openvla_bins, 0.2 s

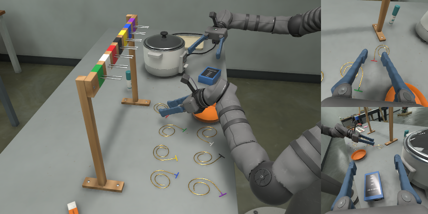R 196 -246 1232, -50 74 -45, -83 -26 49, 124. L 27 5 1047, -69 20 70, 54 -50 68, 45. Camera 668, -1 -81 -59

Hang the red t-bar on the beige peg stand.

128 128 128 128 128 128 255 128 128 128 128 128 128 93
